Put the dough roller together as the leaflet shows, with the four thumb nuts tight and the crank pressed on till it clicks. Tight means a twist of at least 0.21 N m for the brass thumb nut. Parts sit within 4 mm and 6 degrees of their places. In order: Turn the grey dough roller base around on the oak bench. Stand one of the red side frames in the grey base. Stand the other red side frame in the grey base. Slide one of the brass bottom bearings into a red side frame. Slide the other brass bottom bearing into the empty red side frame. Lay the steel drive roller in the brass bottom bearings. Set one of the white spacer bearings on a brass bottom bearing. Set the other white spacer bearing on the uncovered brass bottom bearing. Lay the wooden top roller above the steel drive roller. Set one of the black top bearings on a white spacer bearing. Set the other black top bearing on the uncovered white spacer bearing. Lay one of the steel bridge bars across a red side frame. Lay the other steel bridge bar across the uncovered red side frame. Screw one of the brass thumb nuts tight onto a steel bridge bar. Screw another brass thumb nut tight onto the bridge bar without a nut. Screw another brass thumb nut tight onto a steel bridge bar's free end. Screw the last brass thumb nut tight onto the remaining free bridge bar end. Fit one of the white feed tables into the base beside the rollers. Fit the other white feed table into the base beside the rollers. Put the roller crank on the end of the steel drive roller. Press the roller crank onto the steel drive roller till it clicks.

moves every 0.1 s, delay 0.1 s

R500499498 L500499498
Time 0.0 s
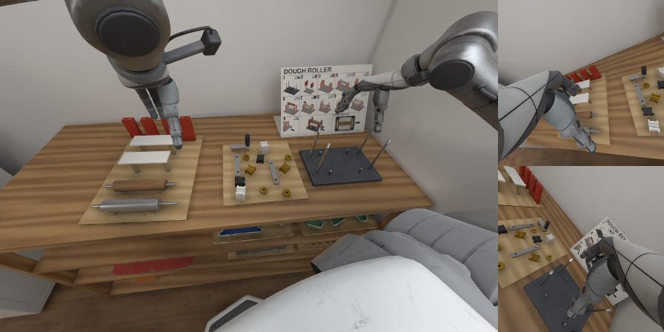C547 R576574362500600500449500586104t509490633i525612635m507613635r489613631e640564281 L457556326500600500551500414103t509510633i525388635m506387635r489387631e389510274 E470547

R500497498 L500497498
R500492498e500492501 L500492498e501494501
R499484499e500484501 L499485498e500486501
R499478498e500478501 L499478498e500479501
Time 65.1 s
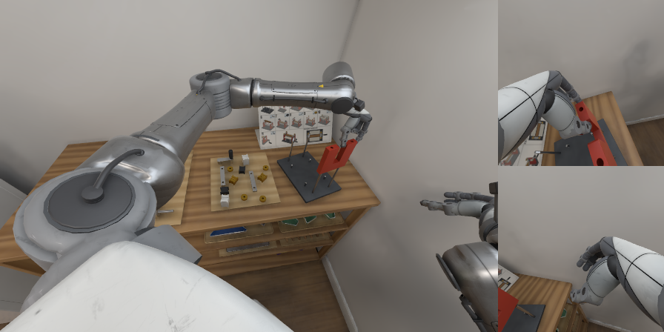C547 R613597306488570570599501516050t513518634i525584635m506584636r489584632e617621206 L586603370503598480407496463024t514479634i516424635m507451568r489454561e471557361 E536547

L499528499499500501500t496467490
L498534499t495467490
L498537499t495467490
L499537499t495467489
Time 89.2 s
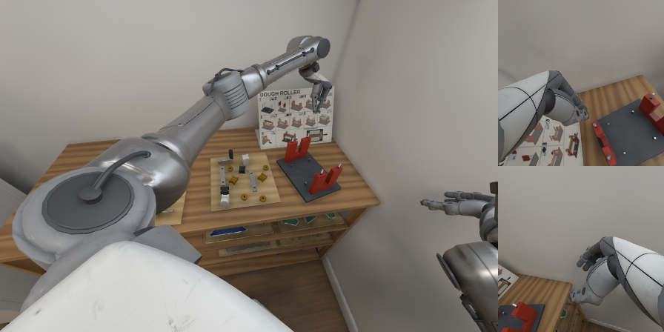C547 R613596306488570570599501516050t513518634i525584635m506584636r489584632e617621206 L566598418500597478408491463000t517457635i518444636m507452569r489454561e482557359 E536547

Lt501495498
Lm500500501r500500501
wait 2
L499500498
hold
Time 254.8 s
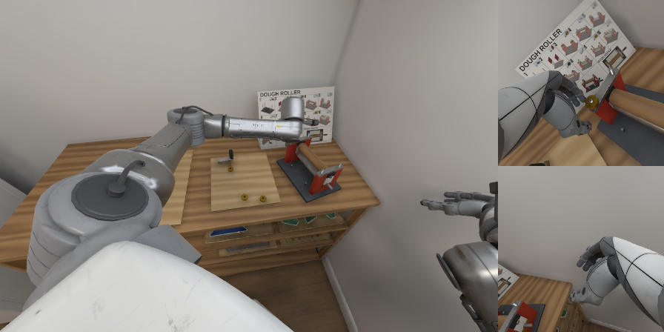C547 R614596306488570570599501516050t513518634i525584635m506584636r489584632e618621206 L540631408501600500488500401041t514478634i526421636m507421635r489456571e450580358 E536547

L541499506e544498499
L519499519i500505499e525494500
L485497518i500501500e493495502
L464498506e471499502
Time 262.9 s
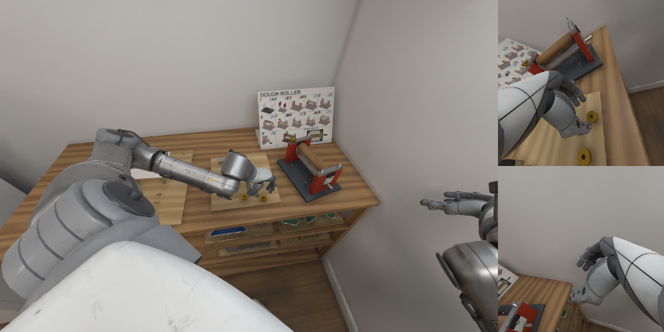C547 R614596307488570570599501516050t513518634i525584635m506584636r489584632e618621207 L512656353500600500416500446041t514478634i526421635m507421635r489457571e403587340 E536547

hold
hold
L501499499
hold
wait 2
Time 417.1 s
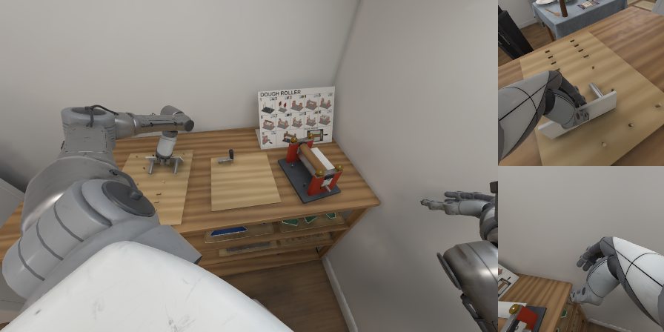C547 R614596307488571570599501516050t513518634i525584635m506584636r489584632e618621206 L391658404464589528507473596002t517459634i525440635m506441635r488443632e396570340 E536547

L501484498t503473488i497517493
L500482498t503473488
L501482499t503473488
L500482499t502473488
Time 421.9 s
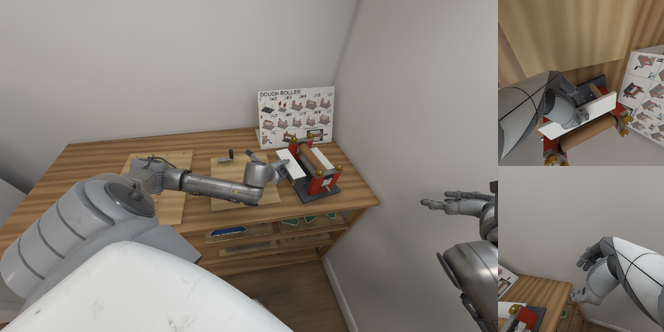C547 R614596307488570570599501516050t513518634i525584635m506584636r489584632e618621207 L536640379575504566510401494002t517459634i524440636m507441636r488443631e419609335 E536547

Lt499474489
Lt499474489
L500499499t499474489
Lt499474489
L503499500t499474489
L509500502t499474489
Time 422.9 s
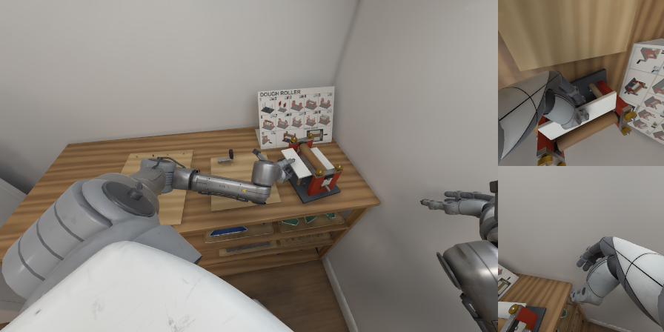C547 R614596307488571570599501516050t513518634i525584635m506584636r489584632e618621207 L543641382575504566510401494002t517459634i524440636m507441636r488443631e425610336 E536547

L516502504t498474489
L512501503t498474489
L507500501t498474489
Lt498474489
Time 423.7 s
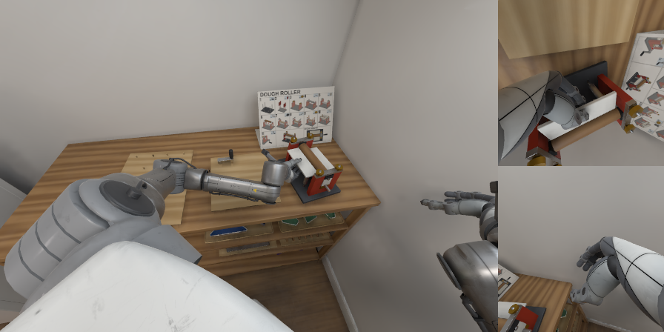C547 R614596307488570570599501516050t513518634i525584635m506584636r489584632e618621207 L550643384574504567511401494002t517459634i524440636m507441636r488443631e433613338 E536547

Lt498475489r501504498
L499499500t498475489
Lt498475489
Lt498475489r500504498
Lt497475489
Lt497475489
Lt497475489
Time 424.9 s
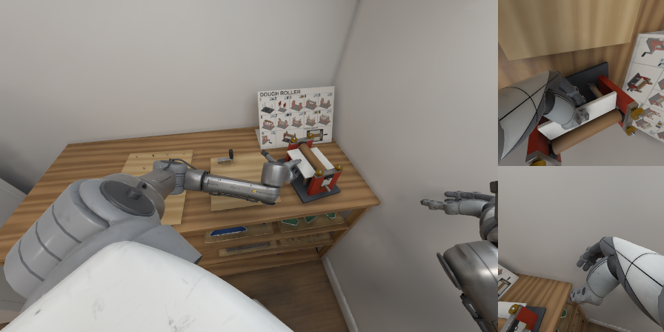C547 R614596307488570570599501516050t513518634i525584635m506584636r489584632e618621207 L550644384574504567511401494002t517459634i524440636m507441636r489443631e433613337 E536547

L499504499t497475490r500503498e502504497
L499504499t497475489e501503498
L500504499t497475489e502502499
L500504499t497475490e502503498
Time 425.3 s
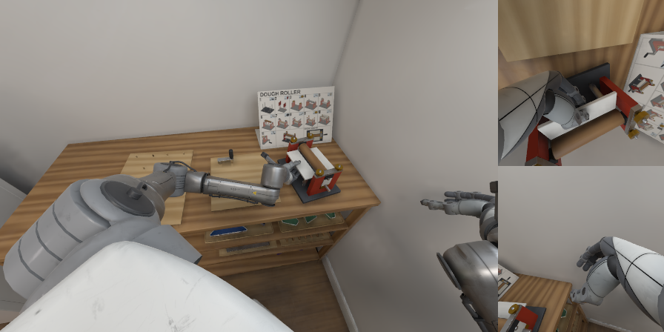C547 R614596307488570570599501516050t513518634i525584635m506584636r489584632e618621207 L550647384574504567511401493002t517459634i524440636m507441636r489443630e433614336 E536547

L499504499t497475490r500503499e502503498
L499504499t497475490e501502498
L499504499t497475490i498517493e502502499
Lt497475490m499506497e502501499
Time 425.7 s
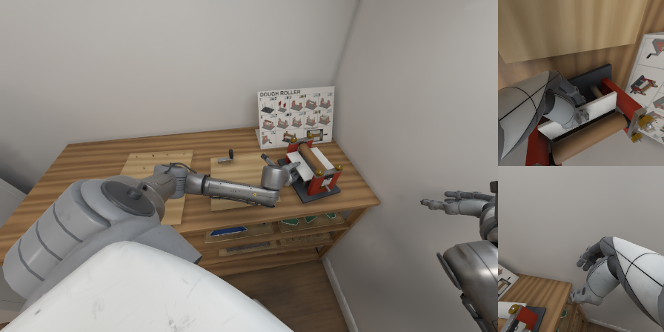C547 R614596307488570570599501516050t513518634i525584635m506584636r489584632e617621207 L550649384574504567511401494002t517459634i524440636m507441636r489443630e433616335 E536547

Lt496475489
Lt496474489m500506497
Lt496475489
L500500499t497481493i498513495m500505498r500502499
Lt499493498i499504498m499502499r500501500
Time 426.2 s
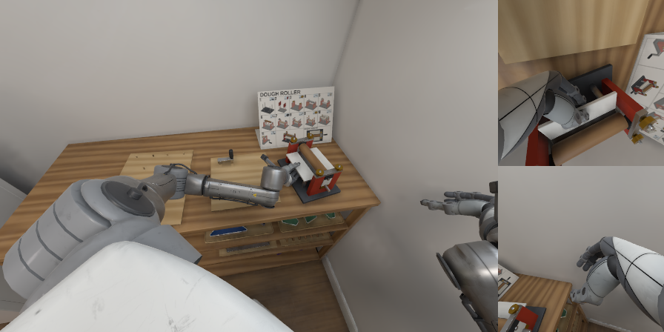C547 R614596307488570570599501516050t513518634i525584635m506584636r489584632e617621207 L550650384574504567510401494002t517459634i525440636m507441635r489443630e433616335 E536547

Lt500501500i499500500m499500500r500499500
Li500499500m500499500
Li500499500m500499500r500499500
Lt500500499i500499500m500498500r500498500
L499498498t500502500i500497500m500497500r500496500
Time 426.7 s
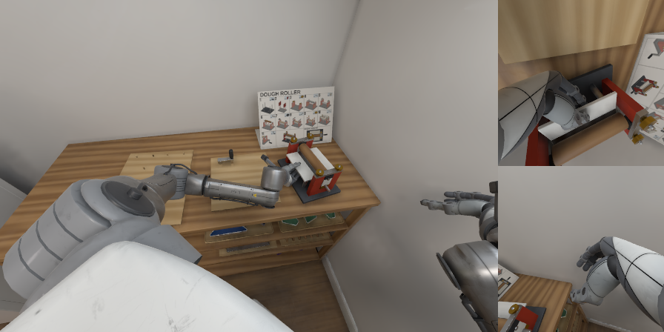C547 R614596307488570570599501516050t513518634i525584635m506584636r489584632e617621207 L550650384574504567511401494006t516462635i525439636m506440636r489442630e433616335 E536547

L496499496t499506500i500493500m500493500r500492500
L492499493t499509500i500491500m500490500r500489501
L487497489i500492500m500491500r500490501
L483493485
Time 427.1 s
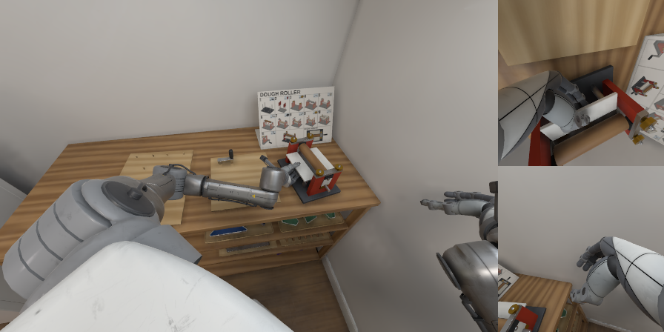C547 R614596307488570570599501516050t513518634i525584635m506584636r489584632e617621207 L548650382574504567511401494022t515469634i525430636m506431636r489431631e430616334 E536547

L480486482r500497500
L480478482
L480468482500500500500
L482461483e483486505
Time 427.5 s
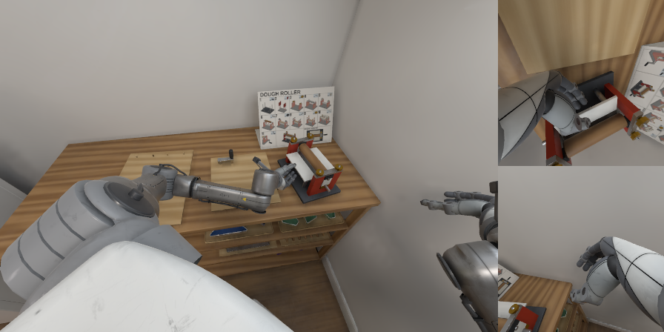C547 R614596307488570570599501516050t513518634i525584635m506584636r489584632e618621207 L541645376574504567511401494027t515471634i525427636m506428636r489427631e424614333 E536547

L484461486e486486506
L488467489e491487506
L493479493e496491505
Le500497502
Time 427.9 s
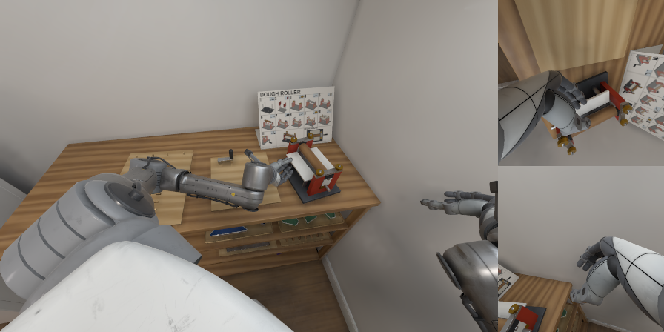C547 R614596307488570570599501516050t513518634i525584635m506584636r489584632e618621207 L535631370574504567511401494027t515471634i525427636m506428636r489427631e418608335 E536547

L500498499
hold
hold
Lt499504501i500494501m500497500r500501500
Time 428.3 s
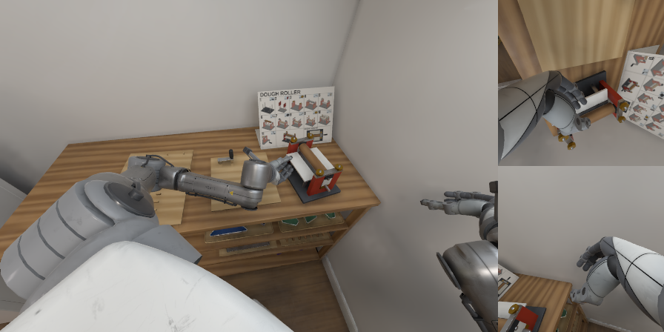C547 R614596307488570570599501516050t513518634i525584635m506584636r489584632e618621207 L534628370574504567511401494027t515471634i525427636m506428636r489427631e417607336 E536547

Lt497516502i500481502m501487501r500513492
Lt495528501i500469501m501474502r500525474
Lt495532498i500470498m501467500r500527454
Lt497523496i500481496m500474498r503514452
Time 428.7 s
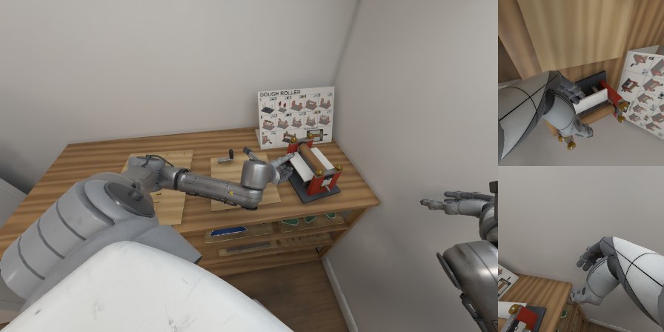C547 R614596307488570570599501516050t513518634i525584635m506584636r489584632e618621207 L534628370574504567511401494073t511494636i526400638m507407638r487449611e417607336 E536547

Lr500503471
Lt499504499i500497499
Lr500499497
L499499500t501494501i500498499m500502500
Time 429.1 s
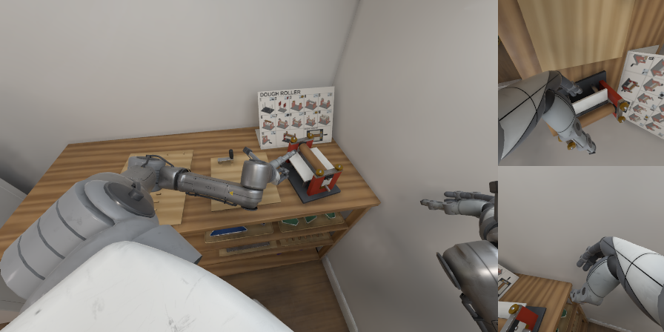C547 R614596307488570570599501516050t513518634i525584635m506584636r489584632e618621207 L534628370574504567511401494103t509511633i525391636m507388635r489457573e417607336 E536547

L498497503498497498500t501490501i500502500m500506500r500500499
L496495507496493495500t502489500i500506499m500509500
L492493513493487491500t502490500i501506499m500510500
L489490519491481487500t502490500m500510500
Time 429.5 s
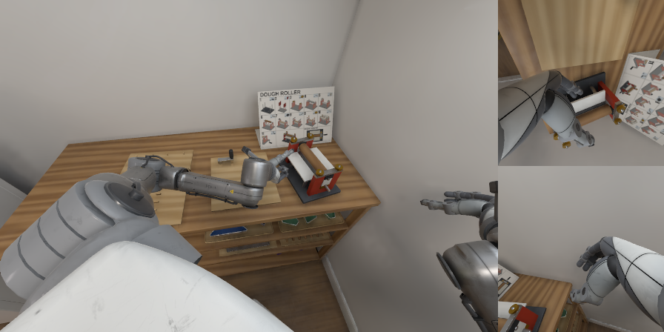C547 R614596307488570570599501516050t513518634i525584635m506584636r489584632e618621207 L533627372570503571506400498087t510499634i525397637m507395635r489456571e417608335 E536547

L486489523489478485500t502490500i500505499m500510500
L484489524488476483500t502490500i500508500m500511500
L483490523488475482500t502490500i500510500m500511500e510519488
L482492521488474482500t502489500i500510500m500511500
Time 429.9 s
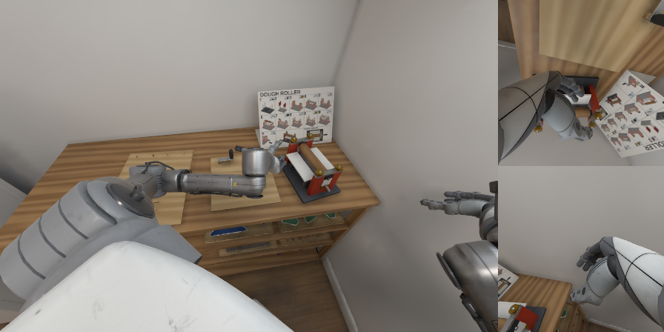C547 R614596307488570570599501516050t513518634i525584635m506584636r489584632e618621207 L525623384541504591478403514059t513485634i526407636m507411635r489457571e420614331 E536547

L481494520489475482500t501491500i500510500m500510500
L481494519489475481500t501493500i500510500m500510500
L480496518489475481500t500499500i500510500m500505500
L479497517490475481500t500499500i500505500m500503500
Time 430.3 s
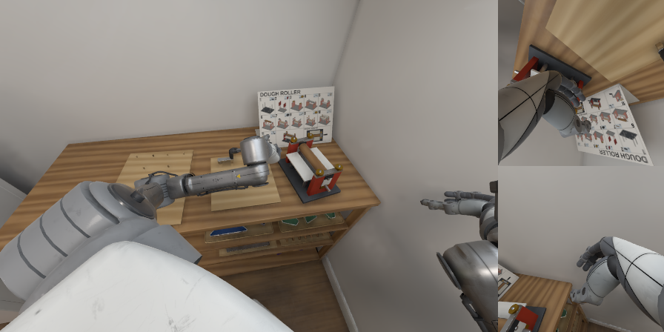C547 R614596307488570570599501516050t513518634i525584635m506584636r489584632e618621207 L517621392513512598452414516039t514476634i526419636m507422635r489457571e423620327 E536547

L479498515490475481500i500501500
L479499514490474481500t501490499i499504499m500506499r500500498e520518487
L480500513491474481500t500499500i500502500m500501500r500501500e522518487
L479502512491474480500t500495499i500504499m500503499r500500499e522516487
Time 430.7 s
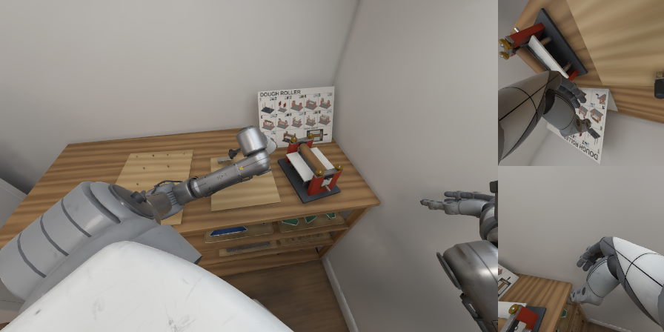C547 R614596307488571570599501516050t513518634i525584635m506584636r489584632e618621207 L507622398483527595426433506029t515471633i525424635m507427635r489457570e429626322 E536547

L479503511491474480500t499503501i500500501m500498501r500500501
L479504510492474480500
L480504509493474480500
L479505509493474480500t500501500i500499500m500499500
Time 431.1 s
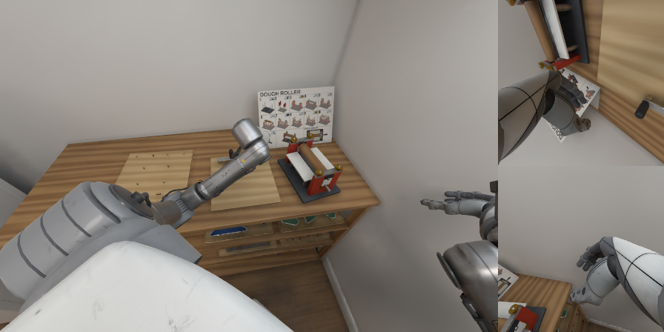C547 R614596307488570570599501516050t513518634i525584635m506584636r489584632e618621207 L497624403461546580412456482032t515474634i525425636m507425636r489457571e437632317 E536547

L480505508493474480500
L480506508493474480500
L480508507493474480500
L480509506494473480500
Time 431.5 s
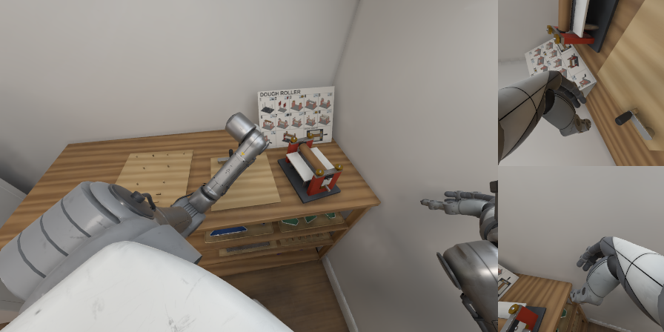C547 R614596307488570570599501516050t513518634i525584635m506584636r489584632e618621207 L488628405452567557414479453033t514474634i525424636m507424635r489457571e445636313 E536547

L480509506494473480500
L480509506495473481500
L480510506495473481500
L480511505495472481500
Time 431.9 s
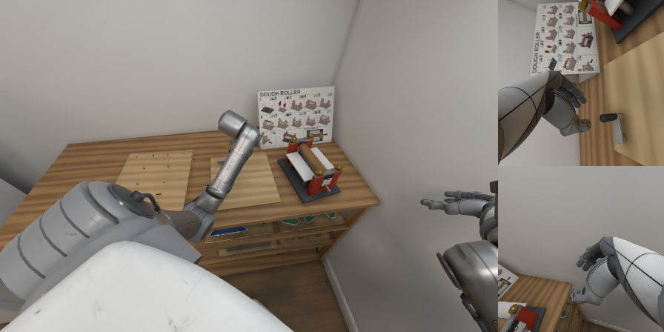C547 R614596307488570570599501516050t513518634i525584635m506584636r489584632e618621207 L479634407459586529438497421033t514474634i525424636m507424635r489457571e456638310 E536547

L480511505495472481500e514500499
L480511505496472482500e506499501
L479513505496471482500e504499501
L478514504496471482500e498499501
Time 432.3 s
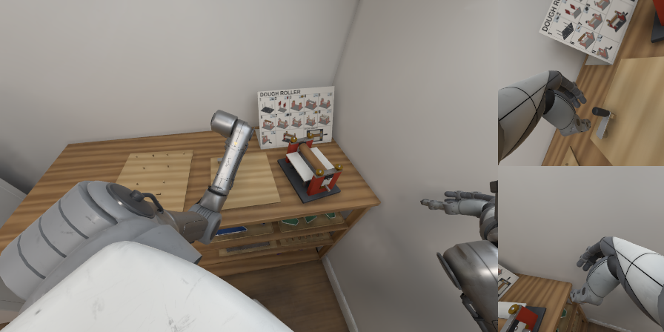C547 R614596307488570570599501516050t513518634i525584635m506584636r489584632e617621207 L473639408474596511470503405033t514474634i525424636m507424635r489457571e459638310 E536547

L479514504497472483500e499500501
L480513503498475485500e497500501
L485510502498481488500e494500501
L489506501499487493500e494499501
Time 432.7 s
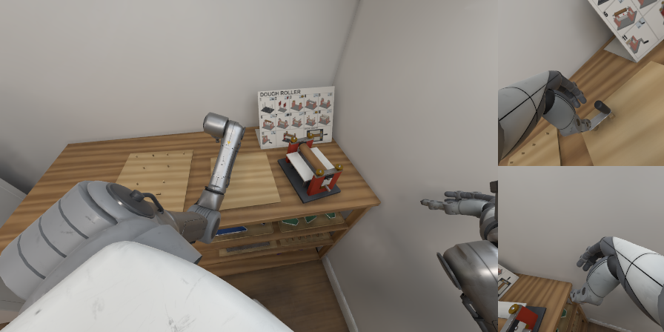C547 R614596307488570570599501516050t513518634i525584635m506584636r489584632e618621207 L466646410495600501508501400033t514474634i525424636m507424635r489457571e459638310 E536547

L495502500500494497500
hold
hold
hold
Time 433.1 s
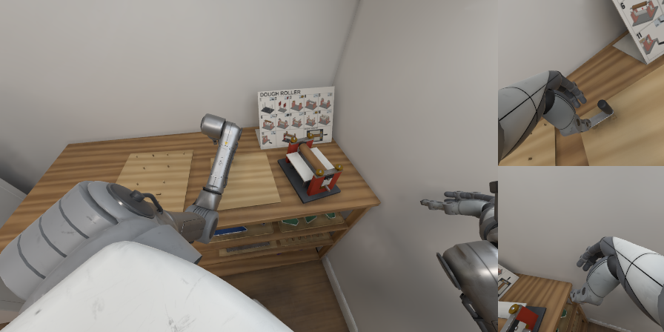C547 R614596307488570570599501516050t513518634i525584635m506584636r489584632e618621207 L464647410500600500516500401033t514474634i525424636m507424635r489457571e458638309 E536547

L499511499
L499523499
L499531498
L499531498e489506489
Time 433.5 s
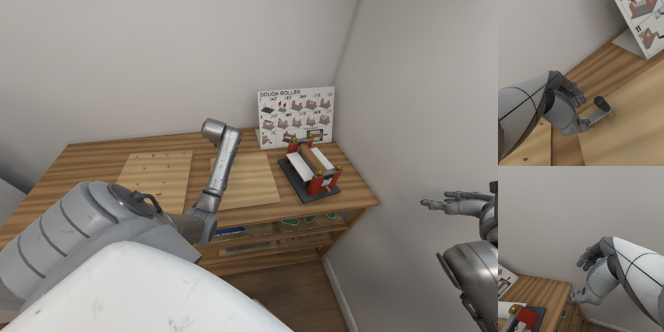C547 R614596307488570570599501516050t513518634i525584635m506584636r489584632e618621207 L464653410500600500516500401033t514474634i525424636m507424635r489457571e457639308 E536547

L499527499e482504493
L499519499e486502496
L500509499
L500503499500501499500
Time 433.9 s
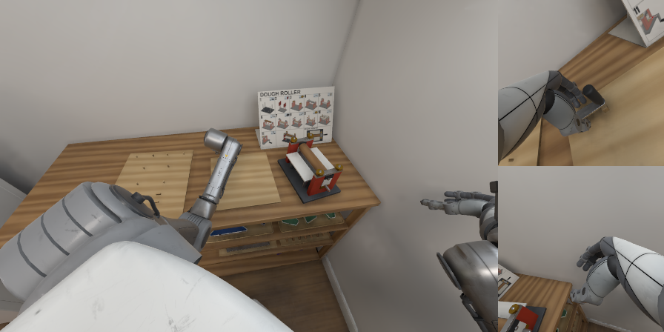C547 R614596307488570570599501516050t513518634i525584635m506584636r489584632e618621207 L464663410499600500516500401034t514474634i525424636m507424635r489457571e452641304 E536547

L500499499
hold
Lt500498500i500504500m500502500
Lt501495500i500507500m500505500
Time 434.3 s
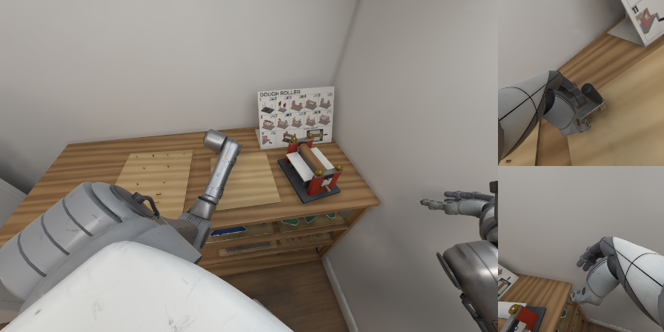C547 R614596307488570570599501516050t513518634i525584635m506584636r489584632e618621207 L464664410500600500515500401033t514474634i525424636m507425635r489457571e452641304 E536547

L499500499t501495500i500507500m500505500
Lt501495500i500507500m500505500
Lt501496500i500507499m500505500
L500499499t501496500i500507499m500505500
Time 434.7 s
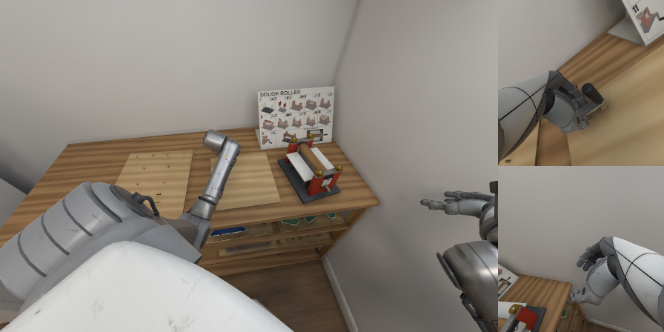C547 R614596307488570570599501516050t513518634i525584635m506584636r489584632e618621207 L464664410500600500515500401020t515469634i525433636m507431636r489457571e452641303 E536547

Lt500501500i500501500m500506500
Lt501492497i499505498m500503498
Lt502477492i498511496m499509495r500500497
Lt504464485i497517493m499515492
Lt504463484i497519493m499516492r500500497
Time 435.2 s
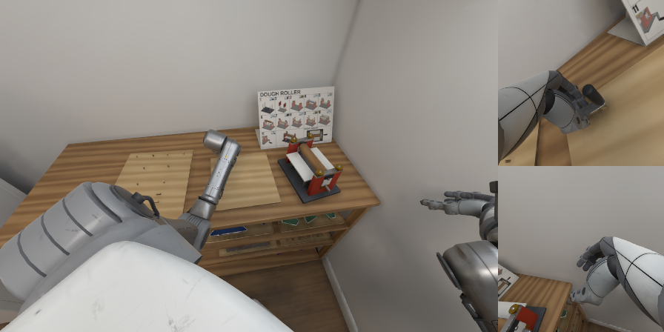C547 R614596307488570570599501516050t513518634i525584635m506584636r489584632e618621207 L464664410500600500515500401016t516467634i526435635m506434635r489457570e452641303 E536547

Lt504464484i497519492r500500497
Lt504464484m499517492r500500497
Lt504464484r500500497
Lt504464484r500499497
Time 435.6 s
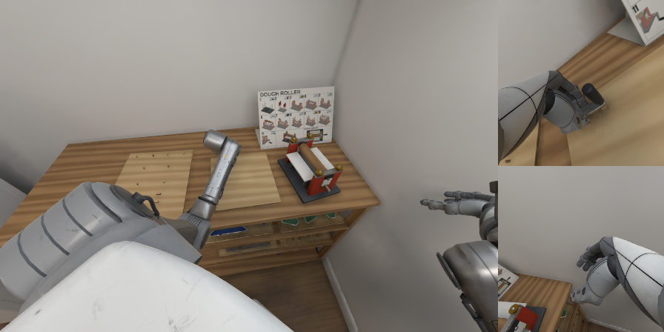C547 R614596307488570570599501516050t513518634i525584635m506584636r489584632e618621207 L464664410500600500515500401015t516466634i526435635m507434635r489457566e452641303 E536547

L500496499t504464484r500499497
L500493499t504464484r500499497
L500490499t504464484r500499498
L499488499t504464484r500499498
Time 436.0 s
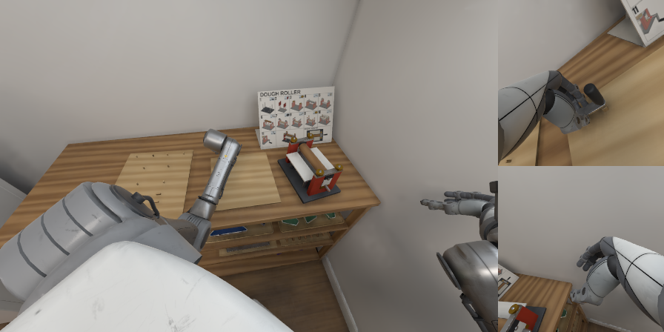C547 R614596307488570570599501516050t513518634i525584635m506584636r489584632e618621207 L464663410500600500515500401015t516467634i526436635m507434635r489456562e452641304 E536547

L499485499t504464484r500498499
L500484499t504464484
L500484499t504464484
L500485499t504464484m499516492
